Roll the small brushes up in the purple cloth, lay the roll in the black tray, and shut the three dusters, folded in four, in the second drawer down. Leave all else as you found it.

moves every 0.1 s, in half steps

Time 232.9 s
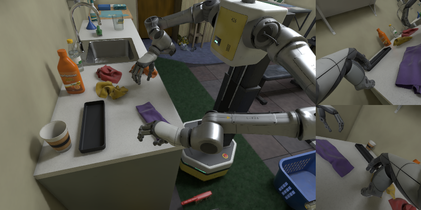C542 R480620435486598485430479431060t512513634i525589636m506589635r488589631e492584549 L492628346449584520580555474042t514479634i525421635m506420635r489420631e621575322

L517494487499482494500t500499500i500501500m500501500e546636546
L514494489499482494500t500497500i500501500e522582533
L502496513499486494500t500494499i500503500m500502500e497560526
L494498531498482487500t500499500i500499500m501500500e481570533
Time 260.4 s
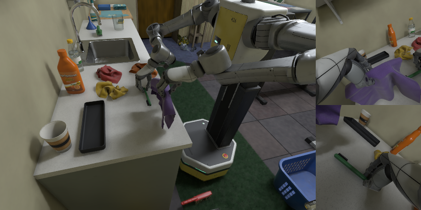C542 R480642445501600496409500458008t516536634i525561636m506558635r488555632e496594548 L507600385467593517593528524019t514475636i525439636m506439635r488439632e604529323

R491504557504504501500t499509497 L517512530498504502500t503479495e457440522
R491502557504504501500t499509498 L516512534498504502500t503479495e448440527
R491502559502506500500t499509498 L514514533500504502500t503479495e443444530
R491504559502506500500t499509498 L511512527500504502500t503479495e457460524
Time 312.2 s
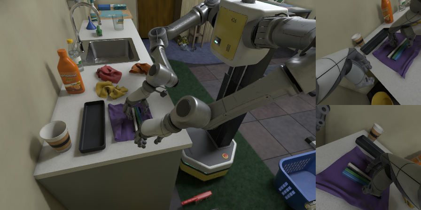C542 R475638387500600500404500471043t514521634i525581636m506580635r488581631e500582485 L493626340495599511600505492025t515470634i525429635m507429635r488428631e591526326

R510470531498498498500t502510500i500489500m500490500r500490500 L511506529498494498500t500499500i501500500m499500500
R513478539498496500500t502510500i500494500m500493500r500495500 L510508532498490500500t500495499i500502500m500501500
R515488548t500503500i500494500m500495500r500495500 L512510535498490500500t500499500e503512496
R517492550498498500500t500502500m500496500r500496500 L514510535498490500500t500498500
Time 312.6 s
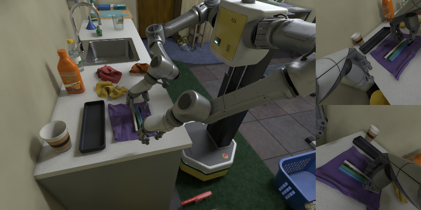C542 R478633394500600498405499469023t515532634i525571636m506571635r488572632e496581493 L495627346496600509600504498018t516466634i525432635m507432635r489431631e594529325

R519494550496498499500i500498499m500499500 L513508537496490499500t500502501
R517494550t500505499i499496499m500499500 L513512537496490497500t500501500
R518498546498498500500t500501500i500499500e487496538 L512514541498490498500
R519504540m500499500 L510518543498490500500
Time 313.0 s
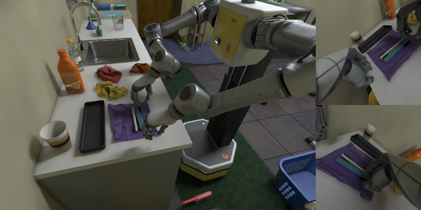C542 R481632404500600496405498468017t516534634i524566635m506569635r489568631e493582503 L497629353496600507600503506018t516467634i525433635m507432635r489431631e593532325

R518512534500498500500t500504499i500498499m500497499 L508522544496490499500
R517516530t500499500i500501500m500499500 L507524546496490497500
R517518528500498498500t500500501 L505526550498490498500
R515518527500498498500 L505526548498490498500
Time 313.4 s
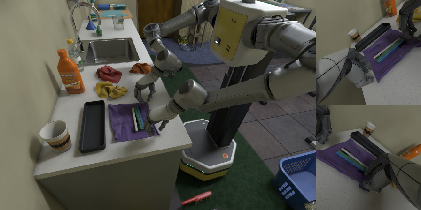C542 R485635410500600496406499467017t516534634i525567635m506567635r489568631e492585509 L499634362497600505599502513018t516467634i525433635m507432635r488431631e589536325

R514514523500498500500m500501500 L505522540496492499500
R511510516 L505514529
R508506510 L505508517
R503504505 L503504507500500500500
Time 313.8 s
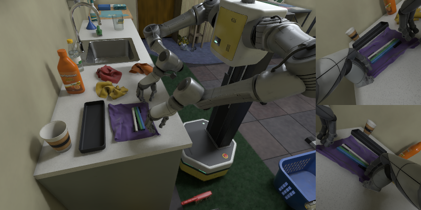C542 R487637413500600495406498466018t516534635i525568635m506568635r489568631e492587512 L499637368498600503599502517018t516467634i525433635m507432635r488431631e585540325

L502502502
hold
hold
R501510504 L501510504
R501522504502500500500 L503520505
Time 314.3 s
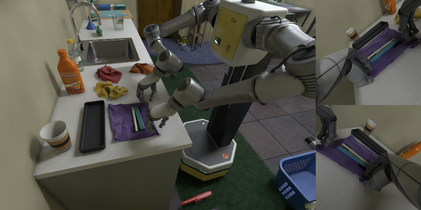C542 R487637413500600496406499466018t516534635i525568635m506568635r489568631e492587512 L499638368498600503599502517018t516467634i525433635m507432635r488431631e584540325

R501528504 L502526502
R500526502 L502526500e487508504
R502516502 Le491500502
hold
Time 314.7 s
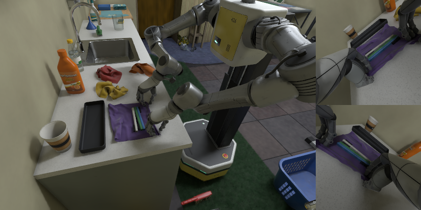C542 R486642413500600497406499466018t516534635i525568635m506568635r489568631e493589512 L499642368498600503599502517018t516467634i525433635m507432635r488431631e583543326

L504502503
R502502502
hold
R502504502 L500502502
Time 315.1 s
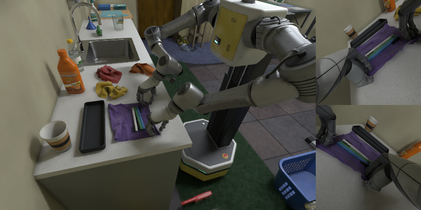C542 R486642414500600497406499466018t516534635i525568635m506568635r489568631e493590512 L499642368498600503599502517018t516467634i525433635m507432635r488431631e583543326

R502504502 L502504502
R502506502 L501506504
R502508502 L502506502
R502508502 L502508502
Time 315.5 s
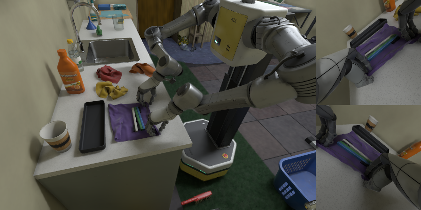C542 R486643414500600497406499466018t516534635i525568635m506568635r489568631e493590512 L499643369498600503599502517018t516467634i525433635m507433635r488431631e582544326

R502510502 L502508502
hold
Lt500500501
Rt500499499m500501501
Lm499499501
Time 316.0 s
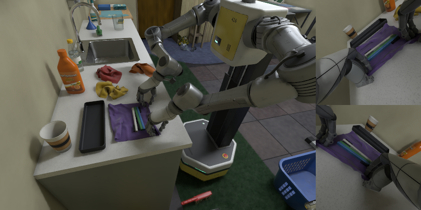C542 R486643414500600497406499466018t516533634i525568635m506567635r489568631e494590512 L499643369498600503599502517018t516466634i525433635m507433635r488431631e582544326

Rt500502500i500498500m500500501r500498500 Lt500499500i500501500m500501500r500501500
R502508502t500501500i500499500m500501501r500496500 Li501500500m499500500r500504500
Rt500505499i500498499m500500501r500495500 L502506502t501494498i500502499m500501499r500506500
R502506502t501512497i499494498m500498500r500495500 L502506502500500500500t501488497i499505499m500503499
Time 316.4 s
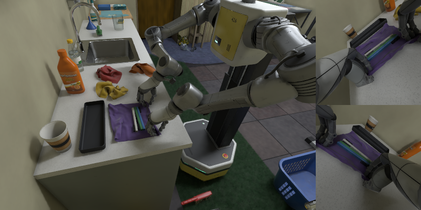C542 R486643413500600497406498466014t516536634i525565635m506566634r489564632e494590512 L499643369498600503599502517014t516464633i525434635m506433635r489436631e582544326

Rt501517495i499491497m500496499r500497500 Lt502483495i499508498m500504499
Rt501513496 L502502502t501487496
Rt500508498m500498500r500499500 L504502503t500492497i499505498m500502499r500501500
R504504503t500506498i500496499r500499500 L504504503t499495499m500502500r500502500
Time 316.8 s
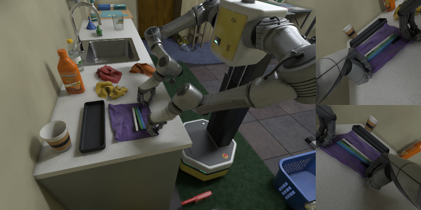C542 R486643413500600497406499466000t518546631i524561634m506563633r489562632e494590512 L499644369498600503599502517000t518453631i524438634m506437633r489438631e582544326

R504506503t500506498i499495499m500498500r500498500 Lt499495499
Rt500507497 Lt499495498i500505498
Rt500507497i499494498m500498500r500498500 L502506502t500494498i500506499m500502500r500502500
Rt500507497i499494498 Lt500494498
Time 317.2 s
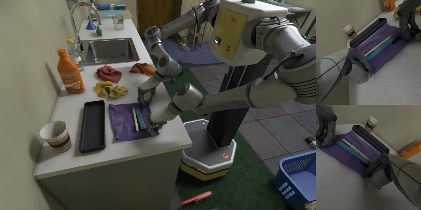C542 R486644413500600496406498466000t518546631i524561634m506561633r489559632e494590512 L499644369498600503599502517000t519451631i524441634m506440633r489440631e582544326

R501508504t500507497 Lt499496498
Rt500508497 Lt499495498i499505499m500502500r500501500
Rt500508497i500494498 Lt500494498r500501500
Rt500508497 Lt500494498
Rt500508497i499493498 Lt500493498r500501500
Rt500508497 L502506500t500493498i499506498m500501500r500501500
Rt500508497 Lt500493497
Rt500508497m500499500r500499500 Lt500492497m500502500r500502500
Rt500509497 Lt500492497i499507498
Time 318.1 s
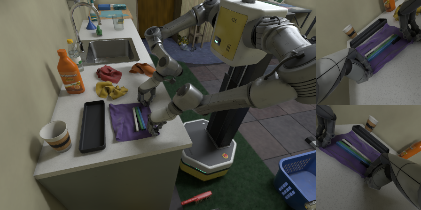C542 R486644413500600496406498466000t518546632i524560634m506560633r489558632e494590512 L499643369497600503599502517000t519451631i524441634m506443634r489443631e582544326

Rt500509497 Lt500492497
Rt500509497 Lt500492497
Rt500509497 L502506502t500491497
R502508502t500509497 Lt500491496i499507497
R502506502t500509497 Lt500491496m500502499r500501500
R506504503t500509497i499493498 L506502503t500491496i499508497
R511500506t500509496m500498500r500499500 L511498504t500491497
R519496508t500509496i499492497 L519494506t500492497
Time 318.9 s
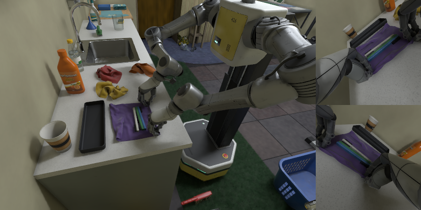C542 R487643414500600496406499466000t518546632i524560635m506560633r489558632e494591512 L500643369498600503599502517000t519450631i525441635m506444633r489445631e583544325

R525492509t500509496 L525490507t500492497m500501500
R531492510t500510496i499492497 L529492508t500492497
R530494512t500510497 L531494508t500492497
R530498512t500510497 L531498510t500492496
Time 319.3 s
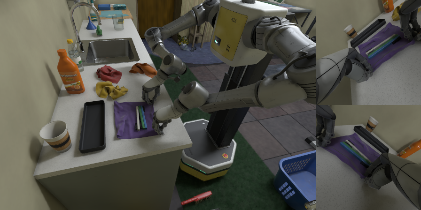C542 R493642415500600496406499466000t518546632i524560635m506559633r489557631e494592513 L506642370498600503599502517000t519450632i525441635m506444634r489445631e587543324

R529502510t500510496 L529500510500500498500t500491496m500502499r500501500
R529502510t500510496i499491497m500498500r500499500 L529502510t500491496
R519502508t500510496e498494498 L521502508t500492497
R509502506t500510496 L509502504t499507503i500501501m500499502r500501500
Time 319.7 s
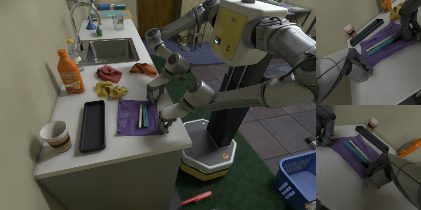C542 R498642417500600496406499466000t518547632i525560635m507559634r489556631e495593513 L511641371498600503599501517000t519450631i525441635m506444634r489446631e591543323

Rt500510496m500497499r500499500 Lt499504503i500503501m500501502r500499500
Rt500511496i498491497 Li500505500
Rt500511496 L502500502t500499500i499503499m500500499
R502500502t501511496 L500496502t499502500i500498500m500496500r500496501
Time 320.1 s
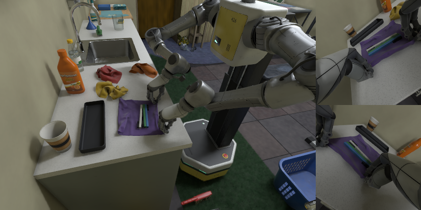C542 R498642417500600497406499466000t518546633i524560635m507558634r489555631e495592513 L511642371499600503599501517000t518455635i525443636m506444635r489445631e591543323

Rt501511496i499490497 L498490502t498511500i501487501m500488500r500487501
Rt501511496r500499500 L492486500500500502500t497518500i501481501m500485500r500483501
Rt501512495 L488482500t497519500i499484500m500483500r500481500
Rt501512495m500497499 L484484499500502500500i499491498
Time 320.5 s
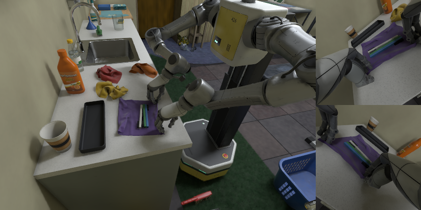C542 R498642417500600497406499466000t518546633i525559636m507558634r489555632e495592513 L509639371498600503599502517027t515471634i525426637m506429635r489428632e591541323

Rt501512495i498490496 L478488498500504500500i499497499r500494499
Rt501512495 L476494497500504500500
Rt501512495 L474496497500506502500i500499500
Rt501512495 L478496498
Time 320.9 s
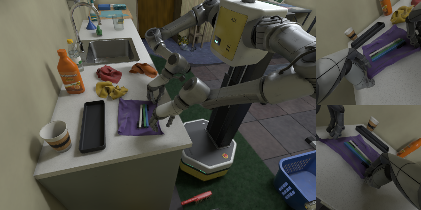C542 R498642417500600497406499466000t518546633i525559635m507558634r489554631e495592513 L504637370498600503599502514038t514477634i525423636m506423635r489422631e589540324

R502500502t501512495 L482498499500504500500
Rt501512495 L490500500
Rt501512495
Rt501512495
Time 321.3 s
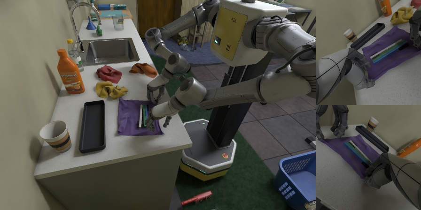C542 R498642417500600497406499466000t518546633i525559635m507558634r489554631e494592513 L501636369498600504599501512038t514477634i525422635m506423635r489422631e587539325

Rt501512495
Rt501512495
Rt501512495
Rt501512495
Rt501512495
Rt501512495
Rt501512495
Rt501513495 Lt500498500m500501500
Rt501513495 L501504504m501500500r500503500
Rt501512495 L501506506t501493499i500503500m500502500
Rt501512495 L500512508t500498500i500502500m500502500r500501500
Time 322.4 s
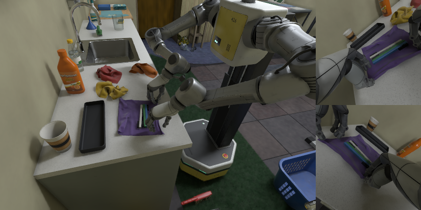C542 R498642417500600497406499466000t518546633i525559635m507558634r489554631e495592513 L501637370498600504599501512032t515472634i525424635m507424635r489424631e587540325

Rt501512495 L500516510498500502500t500496499m500501500r500501500
Rt501512495 L500520510t500502500i500501500m500501500
Rt501512495 L501520506
Rt501512495 L501518504e489500502
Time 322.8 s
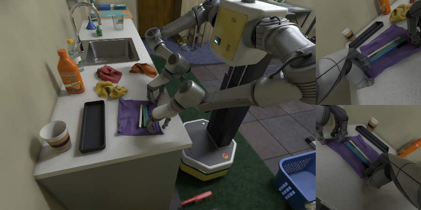C542 R498642417500600497406499466000t518546633i525559635m507558634r489554631e495592513 L501641371498600503599502512032t515473634i525425635m507425635r489425631e585543325

Rt501513495 L501512504e491500502
Rt501513495 L500508502
Rt501512495 L502504502
Rt501512495
Rt501512495
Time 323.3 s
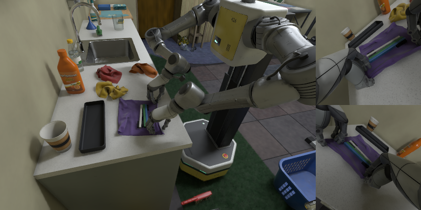C542 R498642417500600497406499466000t518546633i525559635m507558634r489554631e494592513 L501642371497600503599502512032t515474634i525425635m507425635r489425631e584544325

Rt501512495
Rt501512495 L502502502
Rt501512495 L502506502
Rt501513495 L502508502
Rt501513495 L502506502
